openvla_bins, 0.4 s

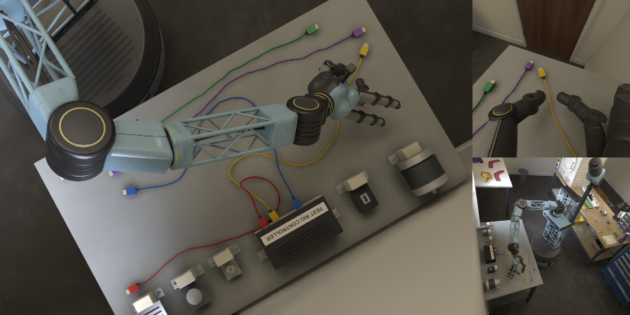R 284 -196 1433, 52 -43 74, 72 68 -11, 20, tips 0 -23 176, 30 122 160, 0 21 178, -30 125 157. Base. Camera 1486, 0 -8 -100

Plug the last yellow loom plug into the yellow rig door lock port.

150 96 136 125 123 71 35 128 128 128 128 128 128 128 128 128 128 128 128 128 128 128
